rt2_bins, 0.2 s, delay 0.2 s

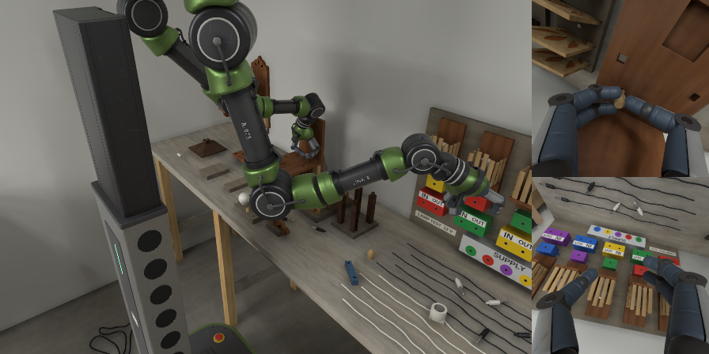R 539 -581 1155, 60 -6 -79, -22 95 -24, 63, tips 0 -41 145, 12 39 146, -12 39 146. L 660 166 956, 13 -16 -98, -33 92 -19, 5, tips 0 13 128, 12 -7 130, -12 -10 130. Base. Camera -332 -938 1711, 50 71 -50, 81 -59 -3

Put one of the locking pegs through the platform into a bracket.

0 128 128 128 128 128 128 127 128 128 128 128 128 128 128 128 128 128 128 121 128 128 128 255 128 124 126 128 130 127 128 132 127 128 128 128
